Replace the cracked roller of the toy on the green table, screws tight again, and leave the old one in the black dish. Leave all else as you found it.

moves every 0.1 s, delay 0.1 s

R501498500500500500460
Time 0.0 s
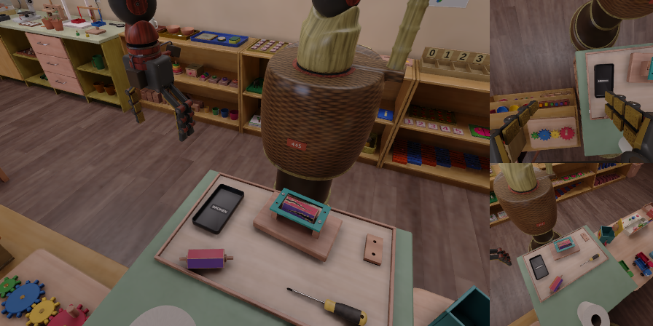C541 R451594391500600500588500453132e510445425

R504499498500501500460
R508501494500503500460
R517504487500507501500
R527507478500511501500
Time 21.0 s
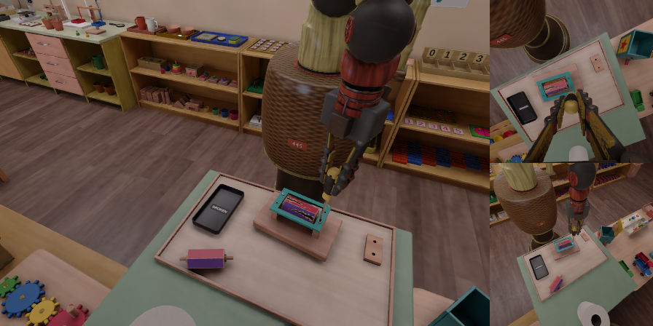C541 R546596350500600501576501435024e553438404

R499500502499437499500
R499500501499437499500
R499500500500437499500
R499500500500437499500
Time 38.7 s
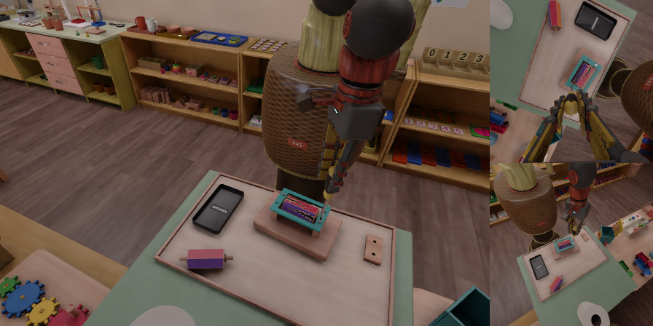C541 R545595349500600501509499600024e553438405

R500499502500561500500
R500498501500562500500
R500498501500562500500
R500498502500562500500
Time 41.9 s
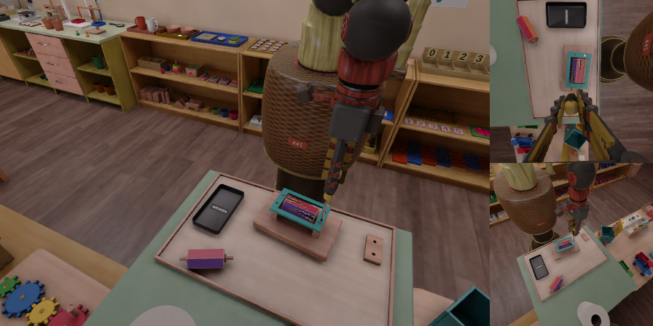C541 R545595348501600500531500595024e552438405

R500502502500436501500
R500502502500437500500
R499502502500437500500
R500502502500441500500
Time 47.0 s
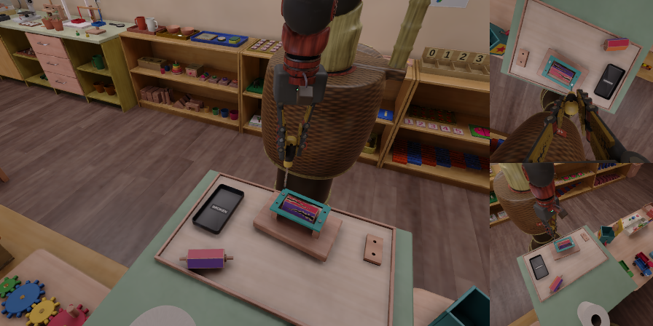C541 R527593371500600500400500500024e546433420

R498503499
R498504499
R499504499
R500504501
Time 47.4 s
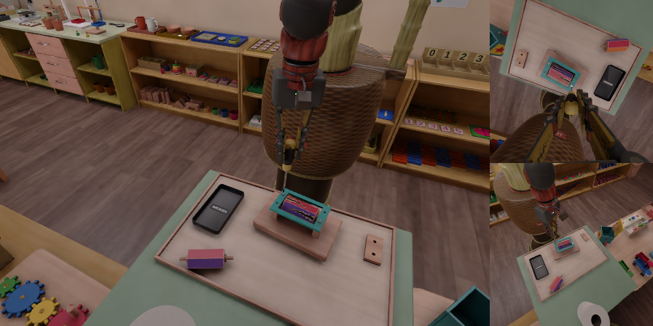C541 R526595370500600500400500500024e545434418

R500504502
R500504502
R500498502
hold
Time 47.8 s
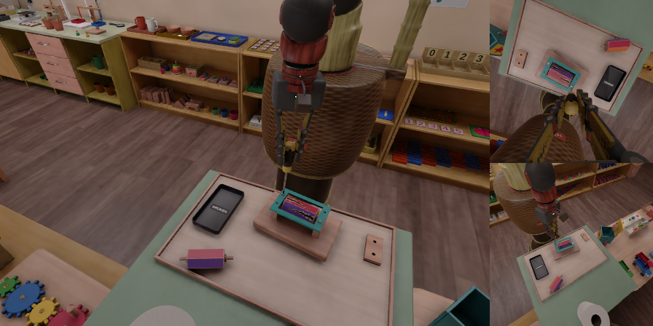C541 R526596370500600500400500500024e544435416

hold
hold
hold
hold
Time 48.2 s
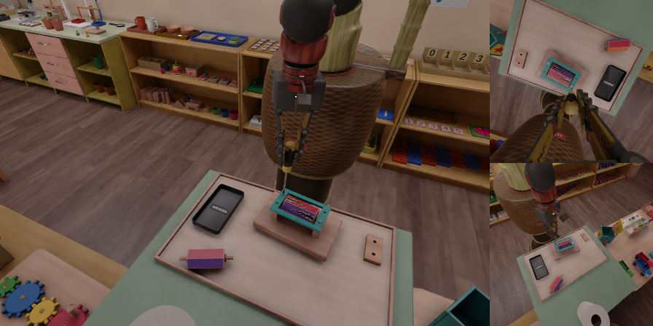C541 R526596370500600500400500500024e544435417

R500500501499477500500
R500502501499453500500
R500502502500442500500
R500503503500442500500
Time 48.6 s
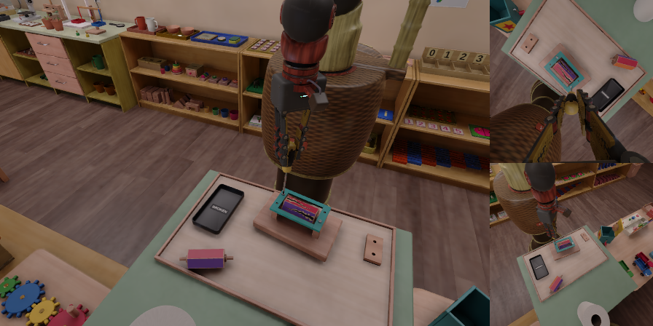C541 R526596370500600500409500459024e545435417

R501504503500442500500
R501504504500441500500
R501504504500441500500
R500504503500441499500
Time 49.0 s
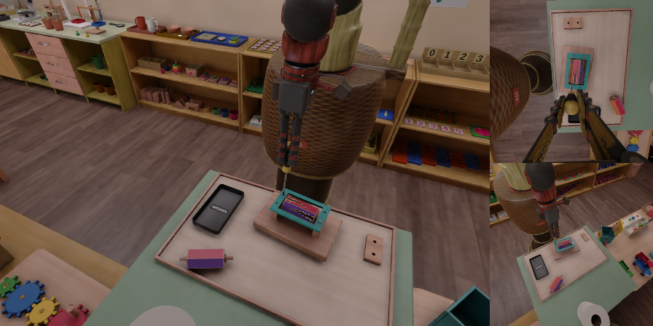C541 R526596371500600499470499405024e545435417

R500504503501441500500
R499504503501441500500
R499504503500441500500
R499504503500441500500
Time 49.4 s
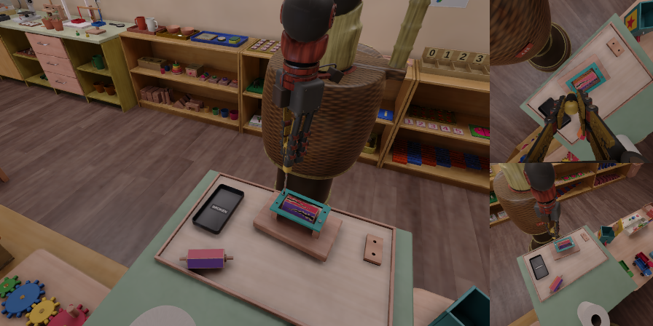C541 R526596371501600500552500414024e545435417

R499504502500441501500
R499504502500441501500
R499504502499441501500
R499504502499442500500
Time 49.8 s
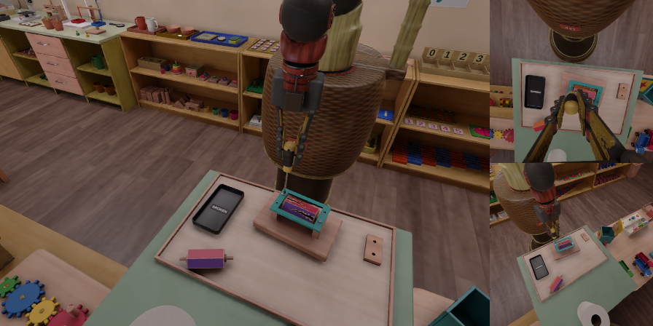C541 R526596371501600501598499482024e544435417

R499504501499442500500
R499504501499441501500
R499504501498441501500
R499504501498441500500
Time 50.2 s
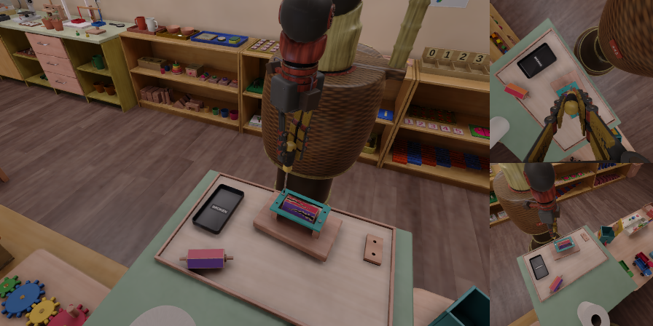C541 R526596371501600501579499562024e544435416

R500503502499441500500
R500502501500441500500
R501502501500441500500
R500502501500442500500
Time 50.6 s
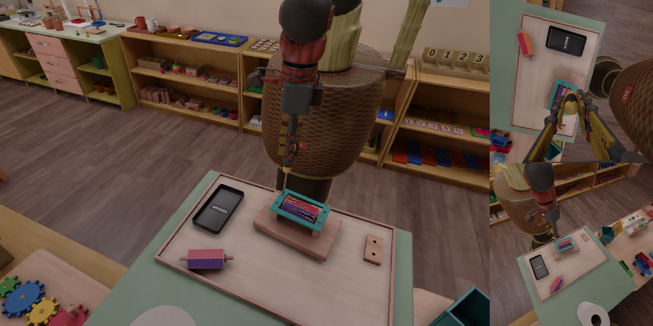C541 R526596371500600500505500600024e544435417

R500502502499442500500
R500502502499445500500
R500502501499465500500
R500502501500486500500
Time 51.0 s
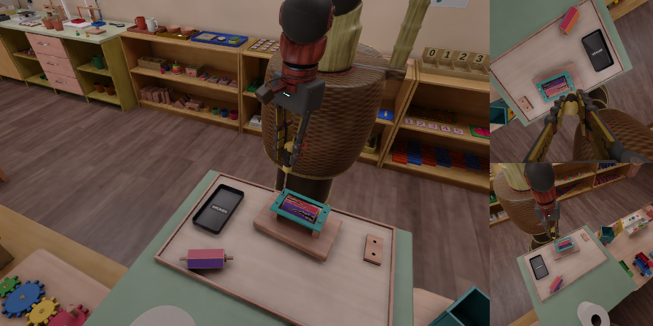C541 R526597371500600500433500574024e544435416

hold
hold
R500496501499499500500
R500492501499503500500
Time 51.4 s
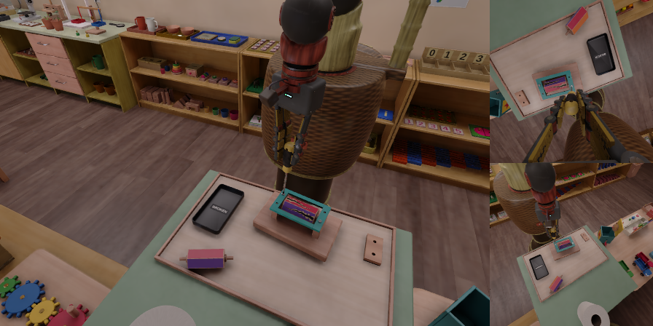C541 R526597371500600501429500570024e544435416

R500492500499524500500
R500496501500547500500
R499499501500559500500
R499499501500562500500
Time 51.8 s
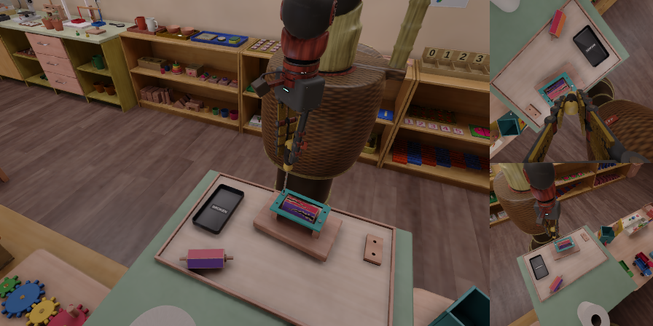C541 R526595370500600500465500594024e545434418

R499499502500562500500
R500498502500562500500
R500498501500562500500
R500499501500561500500
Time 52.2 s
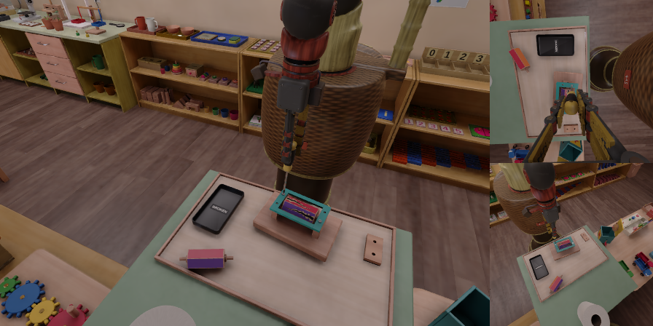C541 R526595370500600500552500585024e545434418

R499499501500561499500
R499499502500562499500
R499498502500562500500
R500499502500562500500
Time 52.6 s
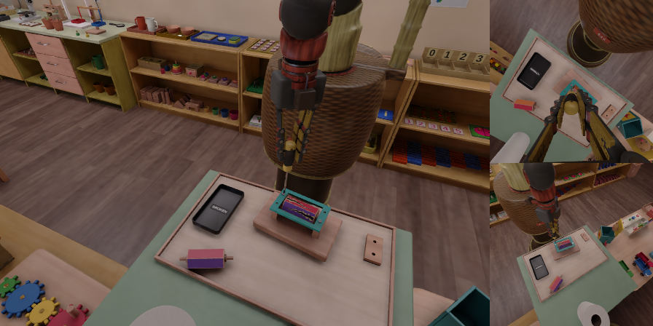C541 R526595370500600500599500513024e545434418

R500498501500562500500
R500499501500562500500
R500499501500562500500
R500499502500562500500
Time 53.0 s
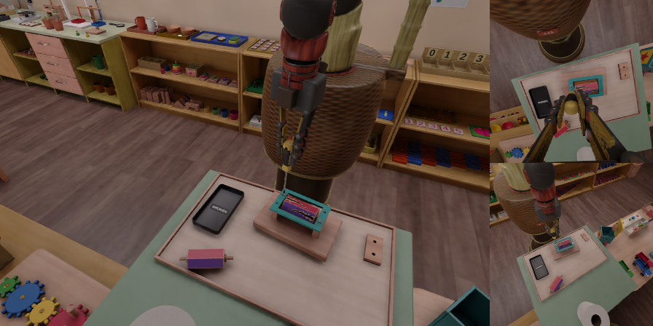C541 R526595370500600500572500431024e545434418

R500498502500562500500
R500498501500562500500
R500499501500562500500
R499500501500562500500
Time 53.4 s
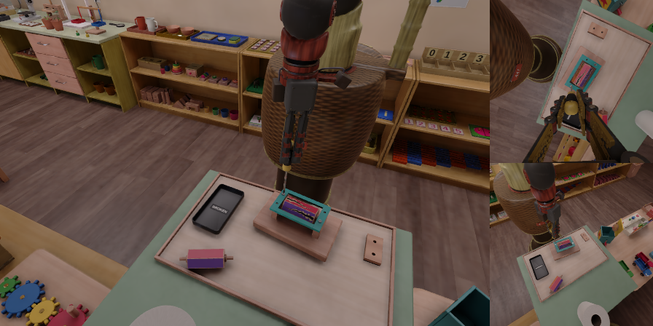C541 R526595370500600500490500400024e545434418

R499502501499562500500
R500504501499554500500
R500503502500512500500
R500501503500466500500
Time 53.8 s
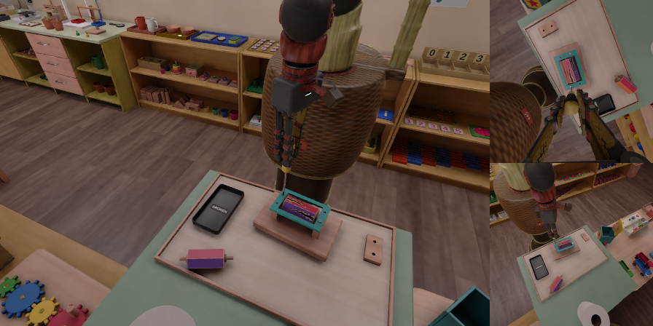C541 R526596370500600500423500436024e544435417

R500502503500442500500
R500502503500438500500
R499502502500437501500
R499502502500437501500
